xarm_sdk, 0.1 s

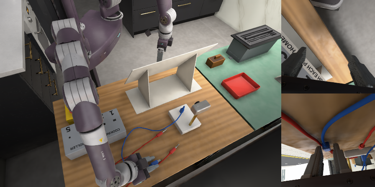R 519 -467 23, 54 54 -64, -70 71 2, 25. L 403 94 124, 0 0 -100, 0 100 0, 94. Base. Camera 512 -635 720, -18 57 -80, 95 32 1
right.set_servo_cartesian([519.3, -467.4, 23.0, 178.4, 50.0, -136.8])
right.set_gripper_position(223)
left.set_servo_cartesian([402.8, 93.9, 124.4, 179.9, -0.1, 180.0])
left.set_gripper_position(850)
base.move(0.0, 0.0, 0.0)

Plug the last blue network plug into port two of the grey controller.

right.set_servo_cartesian([513.2, -460.6, 22.6, 178.4, 49.9, -136.8])
left.set_servo_cartesian([402.8, 94.0, 124.2, 180.0, -0.1, 180.0])
